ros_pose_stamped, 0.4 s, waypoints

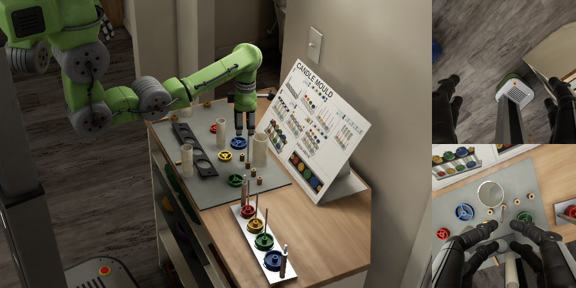R 551 -234 168, 0 0 -100, -50 -87 0, 16, tips 19 -16 147, 18 16 147, -18 16 147, -18 -16 147. L 362 479 249, 0 0 -100, 61 -79 0, 126, tips 18 74 147, 18 -74 147, -18 -74 147, -18 74 147. Base. Camera -302 -1359 1200, 44 66 -61, 83 -55 0
right_pose: {position: {x: 0.5507, y: -0.2342, z: 0.1681}, orientation: {x: 0.967, y: -0.256, z: -0.001, w: 0.002}}
right_gripper: {position: 0.0160}
right_thumb: {thumb_x: 0.0185, thumb_y: -0.0156, thumb_z: 0.1472}
right_index: {index_x: 0.0184, index_y: 0.0164, index_z: 0.1471}
right_middle: {middle_x: -0.0184, middle_y: 0.0157, middle_z: 0.1466}
right_ring: {ring_x: -0.0184, ring_y: -0.0160, ring_z: 0.1466}
left_pose: {position: {x: 0.3623, y: 0.4789, z: 0.2493}, orientation: {x: 0.946, y: 0.324, z: -0.002, w: 0.000}}
left_gripper: {position: 0.1261}
left_thumb: {thumb_x: 0.0184, thumb_y: 0.0740, thumb_z: 0.1466}
left_index: {index_x: 0.0184, index_y: -0.0741, index_z: 0.1465}
left_middle: {middle_x: -0.0184, middle_y: -0.0741, middle_z: 0.1465}
left_ring: {ring_x: -0.0184, ring_y: 0.0741, ring_z: 0.1465}
base: {forward: 0.0000, left: 0.0000, turn_left: 0.000}

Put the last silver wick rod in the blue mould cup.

right_pose: {position: {x: 0.5519, y: -0.2316, z: 0.1212}, orientation: {x: 0.966, y: -0.257, z: 0.003, w: 0.000}}
right_gripper: {position: 0.0158}
right_thumb: {thumb_x: 0.0185, thumb_y: -0.0148, thumb_z: 0.1471}
right_index: {index_x: 0.0184, index_y: 0.0165, index_z: 0.1471}
right_middle: {middle_x: -0.0184, middle_y: 0.0149, middle_z: 0.1466}
left_pose: {position: {x: 0.3631, y: 0.4793, z: 0.2488}, orientation: {x: 0.946, y: 0.323, z: -0.002, w: 0.000}}
base: {forward: 0.0000, left: -0.0001, turn_left: 0.000}
